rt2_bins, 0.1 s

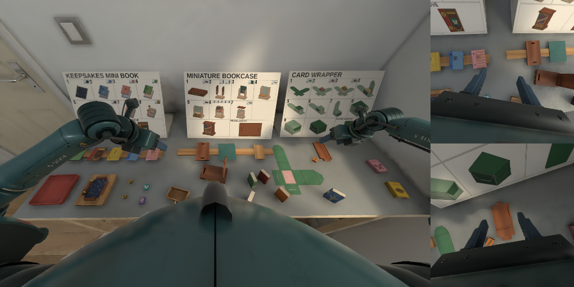R 518 -504 67, 38 -3 -92, -7 -100 0, 64. L 422 211 158, 43 -12 -89, -28 -96 -1, 66. Base. Head 0 50. Camera 107 0 539, 65 0 -76, 0 -100 0

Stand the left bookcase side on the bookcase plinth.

0 127 129 122 128 128 128 107 128 128 128 128 128 128 103 128 128 128 128 128
